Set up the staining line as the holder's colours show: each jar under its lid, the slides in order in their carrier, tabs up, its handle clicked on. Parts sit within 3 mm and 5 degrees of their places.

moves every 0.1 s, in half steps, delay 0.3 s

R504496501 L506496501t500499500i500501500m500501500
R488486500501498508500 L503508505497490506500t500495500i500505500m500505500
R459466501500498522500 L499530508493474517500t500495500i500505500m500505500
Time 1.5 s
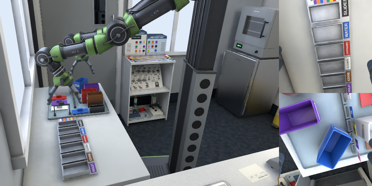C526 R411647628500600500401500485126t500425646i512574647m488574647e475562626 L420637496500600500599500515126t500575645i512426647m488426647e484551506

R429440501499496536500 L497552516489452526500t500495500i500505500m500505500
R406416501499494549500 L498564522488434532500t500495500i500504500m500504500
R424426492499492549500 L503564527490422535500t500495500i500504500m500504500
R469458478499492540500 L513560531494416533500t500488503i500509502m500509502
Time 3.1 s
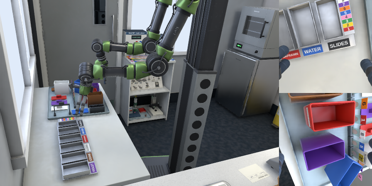C526 R440652609465593490412463470126t500425646i512574647m488574647e526590623 L436657518483598491491508599111t500564646i512437647m488437647e531587514

R672474495496488499500
R671462500494488499500
R670448506494488499500
R665438512494488499500
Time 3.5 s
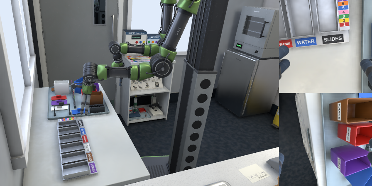C526 R468652606466593485414462464126t500425646i512574647m488574647e553591628 L438656521484599494482503598111t500564646i512437647m488437647e536588514

R650432515496488499500
R629432517496488499500
R593446513
R553466508
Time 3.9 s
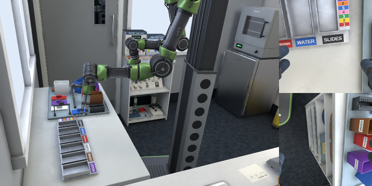C526 R498642607467592480417461459126t500425646i512574647m488574647e584582639 L438656521484599494482503598111t500564646i512437647m488437647e536588514

R524484502498498500500
hold
hold
R502500500
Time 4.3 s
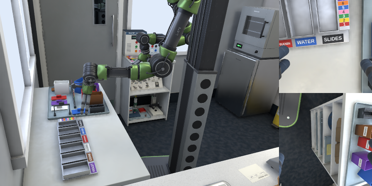C526 R509636609468592478419461457126t500425646i512574647m488574647e593576644 L438656521484599494482503598111t500564646i512437647m488437647e535588514

hold
hold
hold
L504498501
R504500501
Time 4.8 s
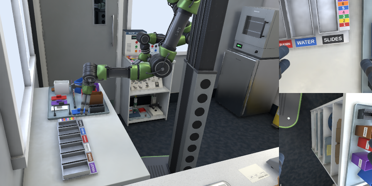C526 R510636609468592477419461457126t500425646i512574647m488574647e594575644 L438656521484599494482503598111t500564646i512437647m488437647e535588514

L504498499
hold
hold
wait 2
B501498496
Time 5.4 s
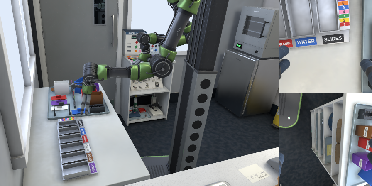C526 R510636609468592477419461457126t500425646i512574647m488574647e594575645 L439656521484599494482503598111t500564646i512437647m488437647e536588514

B505494486
B510489472
B515483458
B518478447
B521474438
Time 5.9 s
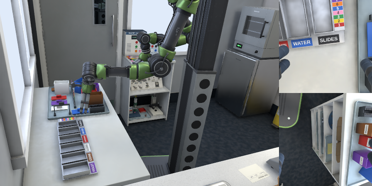C526 R510635612467592478418461459126t500425646i512574647m488574647e595575645 L436656525483598495485502599111t500564646i512437647m488437647e534588516

B523471431
B525469427
R504498500 B525469427
B523470429
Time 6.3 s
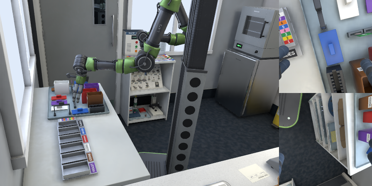C526 R507636631464592484412461474126t500425646i512574647m488574647e597575649 L420656559483599498502503600111t500564646i512437647m488437647e517588531

B521472434
B519476441
B517480451
B513485463
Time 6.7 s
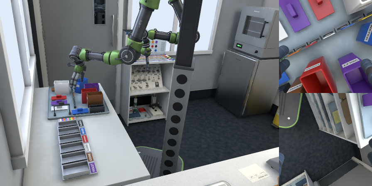C526 R509636657462592492408461494126t500425646i512574647m488574647e601575654 L408656605483599501523503597111t500564646i512437647m488437647e497588556

B508491477
B503497490
hold
hold
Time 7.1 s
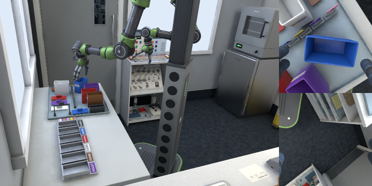C526 R514636672461592497408461506126t500425646i512574647m488574647e604575657 L407656635483599503536503593111t500564646i512437647m488437647e486588576

hold
hold
hold
hold
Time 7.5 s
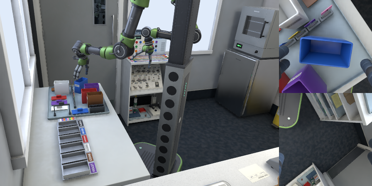C526 R514635671461592498408461507126t500425646i512574647m488574647e605575657 L407656635483599504537503593111t500564646i512437647m488437647e486588578

hold
hold
hold
L500510496
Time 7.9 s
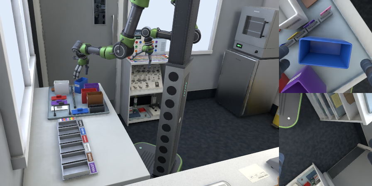C526 R514636672461592497408461507126t500425646i512574647m488574647e604575657 L406656636483599504537503593111t500564646i512437647m488437647e485588578

L496524495
L496540495
L497546497501500502500
L499542498
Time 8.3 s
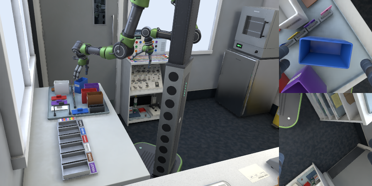C526 R514635672461592498408461507126t500425646i512574647m488574647e604575657 L406657635483599504537503593111t500564646i512437647m488437647e485588578

L502530499t500497500i500504500m500504500
L502518499i500505500m500505500
L504510499t500497500
L502506499t500497500i500505500m500505500
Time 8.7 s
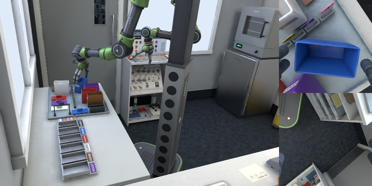C526 R514636672461592498408461507126t500425646i512574647m488574647e604575657 L406664635483598504537503593110t500564646i512437647m488437647e484588579

Lt500497499i500505500m500505500
Lt500497499i500505500m500505500
Lt500499500i500505500m500505500
Lt500496501i500503501m500503501
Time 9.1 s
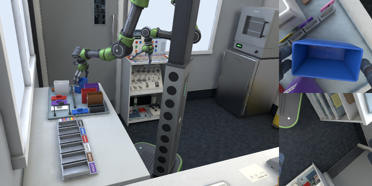C526 R514636672461592498408461507126t500425646i512574647m488574647e604575657 L406666635483598504537503593100t500560646i512443647m488443647e483588579

Lt500486502i500509501m500509501
L502482499t500476501i500515501m500515501
L502456499t500475500i500518500m500518500
L501416497t500475499i500519500m500519500
L503378492500498500500i500520500m500520500
L506364467500486500500
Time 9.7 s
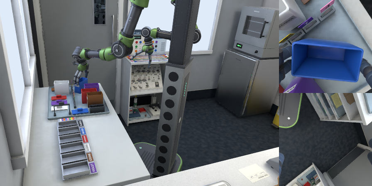C526 R514636672461592498408461507126t500425646i512574647m488574647e604575657 L406666635483598504537503593095t500557646i512445647m488445647e483588579

L511374431500466500500
L518408389500446500500
L520446358500430500500
L523476338499420498500
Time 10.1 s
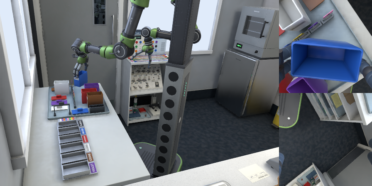C526 R514636672461592498408461507126t500425646i512574647m488574647e604575657 L406650634482598504536503593094t500556645i512445647m488445647e487589577

L522490331500416500500
L524496329500414500500
L524500329498414501500
L522500329498414501500
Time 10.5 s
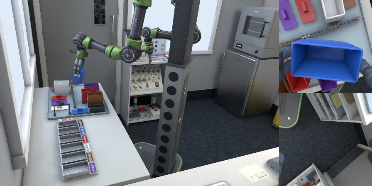C526 R514636672461592498408461507126t500425646i512574647m488574647e604575657 L408638613482598498502502600094t500556645i512445647m488445647e499591569

L522500329498414501500
L522500329498414501500
L521500328497414499500
L520500326497414499500
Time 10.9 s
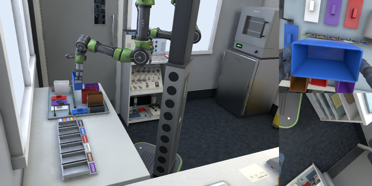C526 R514635672461592498408461507126t500425646i512574647m488574647e604575657 L412638582486599490450502587094t500556645i512445647m488445647e515591566

L520502326497414499500
L520502326497414499500
L520502326496414500500
L520502326496414500500
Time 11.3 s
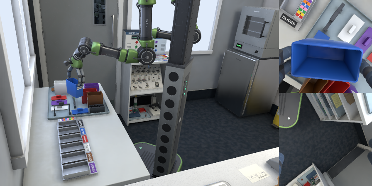C526 R514635672461592498408461507126t500425646i512574647m488574647e604575657 L416638554493599485416502554094t500556645i512445647m488445647e518591569

L520502326496416500500
L519520333497418499500
L517548344498424501500
L514578376498440501500
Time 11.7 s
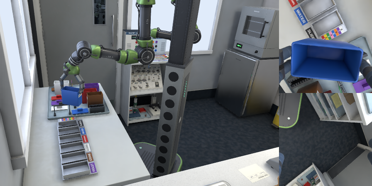C526 R514635672461592498408461507126t500425646i512574647m488574647e604575657 L419638530500599483401503514094t500556645i512445647m488445647e515591570

L511600416497460499500
L507592454497478499500
L503560480
L501528493
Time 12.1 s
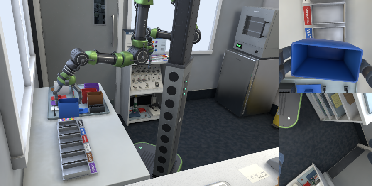C526 R514635672461592498408461507126t500425646i512574647m488574647e604575657 L422646503508599485405503469094t500556645i512445647m488445647e505592565

hold
hold
hold
hold
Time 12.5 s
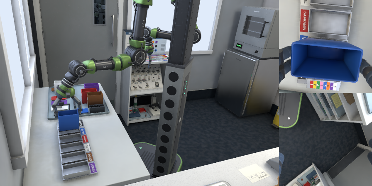C526 R514635672461592498408461507126t500425646i512574647m488574647e604575657 L422656499509598485407503463094t500556645i512445647m488445647e503592564

hold
L501500502
L499500503
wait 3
L501508502
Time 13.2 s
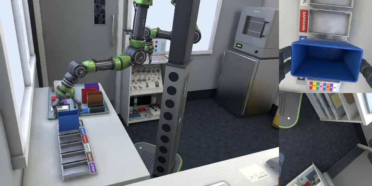C526 R514635672461592498408461507126t500425646i512574647m488574647e604575657 L422656499509598485407503463094t500556645i512445647m488445647e503592564

L501518504499498503500
L501524504
L501524504
L501528502
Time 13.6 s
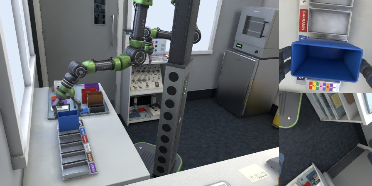C526 R514635672461592498408461507126t500425646i512574647m488574647e604575657 L422657499509598485407503463094t500556645i512445647m488445647e503592564

L501530502
L501528502
L501522502
L501514502
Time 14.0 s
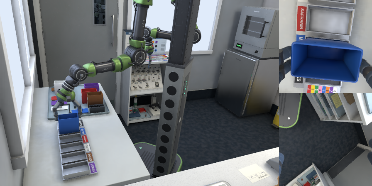C526 R514635672461592498408461507126t500425646i512574647m488574647e604575657 L422661499509598484408502462094t500556645i512445647m488445647e503592564

hold
hold
hold
Lt500482501i500515501m500515501
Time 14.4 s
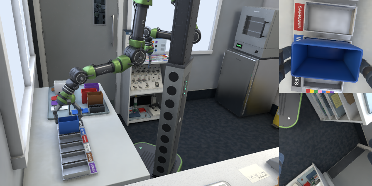C526 R514635672461592498408461507126t500425646i512574647m488574647e604575657 L422665499509598484408502462094t500556645i512445647m488445647e502591563

L502500499t500494501i500505501m500505501
Lt500501500i500499500m500499500
L502496499t500502500i500498500m500498500
L503476501t500503500i500497500m500497500
L501450504t500495501i500502500m500502500
L495416515500504500500t500485501i500510501m500510501
L489398532500512500500t500476500i500517500m500517500
L473416571500528500500t500476499i500519500m500519500
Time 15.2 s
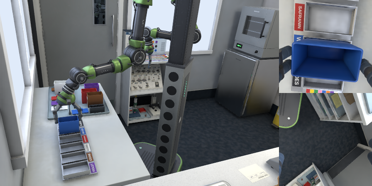C526 R514635672461592498408461507126t500425646i512574647m488574647e604575657 L422664499509598484408502462100t500560645i512443647m488443647e503591563

L459448612500544500500t500478496i500519498m500519498
L448478639502556499500t500503500i500501500m500501500
L443492652502562499500t500508501i500499500m500499500
L443498657502564499500t500511501i500495500m500495500
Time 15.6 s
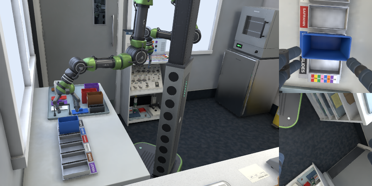C526 R514635672461592498408461507126t500425646i512574647m488574647e604575657 L419650506507598483405502470057t500535645i512460647m488460647e506592566

L441498658500564500500
L441500658500564500500i500498500m500498500
L441500658503564501500
L441500658503564501500
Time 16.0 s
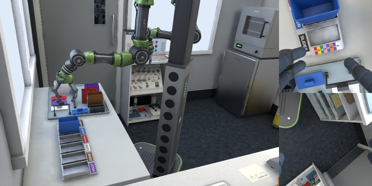C526 R514635672461592498408461507126t500425646i512574647m488574647e604575657 L411648527503598482400502499060t500539646i512462647m488462647e508592567

L441500658503564501500
L440500656502564499500
L440500656502564499500
L440500656502564499500
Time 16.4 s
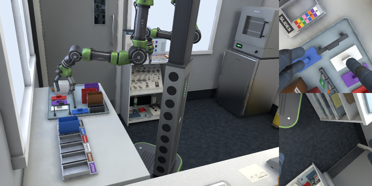C526 R514635672461592498408461507126t500425646i512574647m488574647e604575657 L401648553496598482406503534063t500541645i512460647m488460647e505592566

L441500658503564501500
L441498658503564501500
L441500658503564501500
L440504656502562499500
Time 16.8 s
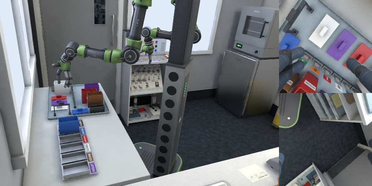C526 R514635672461592498408461507126t500425646i512574647m488574647e604575657 L390648581490598485427503568063t500541645i512460647m488460647e492590569

L441512649502560499500
L454536620503548501500
L469558584503534501500
L484552545503520501500
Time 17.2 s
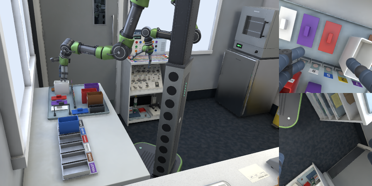C526 R514635672461592498408461507126t500425646i512574647m488574647e604575657 L381648603486598488452503588064t500541645i512460647m488460647e481588573

L495530519
hold
hold
L502500499
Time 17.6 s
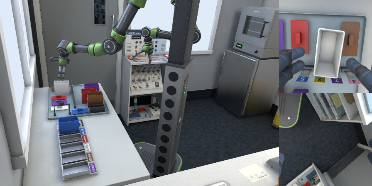C526 R514636672461592498408461507126t500425646i512574647m488574647e604575657 L375656620484598492473503596064t500541645i512460647m488460647e469582580

hold
L500510500
L501530497
L501544497
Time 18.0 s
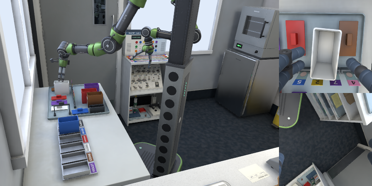C526 R514635672461592498408461507126t500425646i512574647m488574647e604575657 L375657621484598493474502597064t500541645i512460647m488460647e468582580

L501546497
L502536499500500500500t500495500i500505500m500505500
L502524499
L502512499t500495500i500505500m500505500
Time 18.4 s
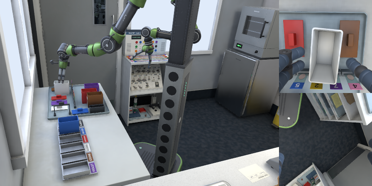C526 R514636672461592498408461507126t500425646i512574647m488574647e604575657 L374662621484598493474502597064t500541645i512460647m488460647e466581581

Lt500495500i500505500m500505500
Lt500495500i500505500m500505500
Lt500495500i500505500m500505500
Lt500499500i500501500m500501500
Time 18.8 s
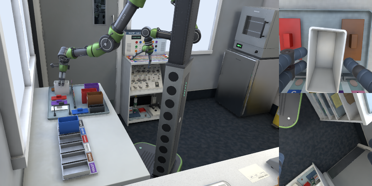C526 R514636672461592498408461507126t500425646i512574647m488574647e604575657 L374666620484598493474502597055t500536645i512464647m488464647e464580581

Lt500492498i500506498m500506498
Lt500483496i500513497m500513497
Lt500477493i500517496m500517496
hold
Li500518496m500518496
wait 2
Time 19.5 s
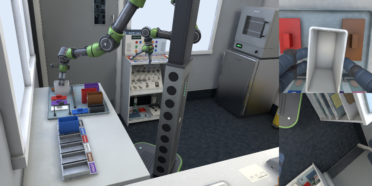C526 R514636672461592498408461507126t500425646i512574647m488574647e604575657 L374666620484598493474502597046t500531645i512468646m488468646e464580581

L504470499
L505440496
L508400484
L516378465
L529376432500498500500
